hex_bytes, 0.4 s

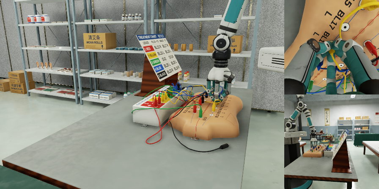R 340 308 999, 0 100 0, -69 0 72, 6, tips 0 -9 146, 10 -3 146, 7 9 146, -8 9 146, -10 -4 146. Base. Camera 395, 0 27 96, 100 1 0

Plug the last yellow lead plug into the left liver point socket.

8067FE7F8800800800CBF80067B8AB9F676490C9329A19096DC99C91660275890A800800800
